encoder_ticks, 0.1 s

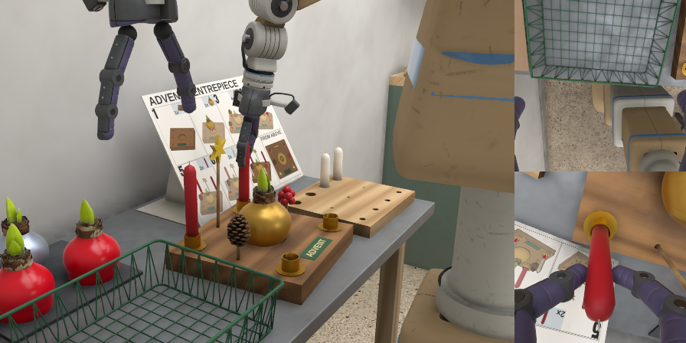R joints 93 28 -118 77 -56 2 37, 494 -264 150, 17 6 -98, -26 96 1, 18, tips 0 -18 145, 0 16 146. L joints 125 19 -114 106 -69 28 -95, 372 172 337, 0 0 -100, 0 -100 0, 126, tips 0 75 146, 0 -74 147. Torso joints 619. Base. Camera -11 650 464, 44 -84 -31, -89 -46 0
3107,2362,707,2928,1413,2074,2464,18,0,-18,145,0,16,146,3470,2262,747,3255,1262,2367,972,126,0,75,146,0,-74,147,619,0,0,2048

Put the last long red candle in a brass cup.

3107,2361,707,2928,1413,2073,2464,24,0,-22,145,0,20,146,3470,2262,747,3255,1262,2367,972,126,0,75,146,0,-74,147,619,0,0,2048
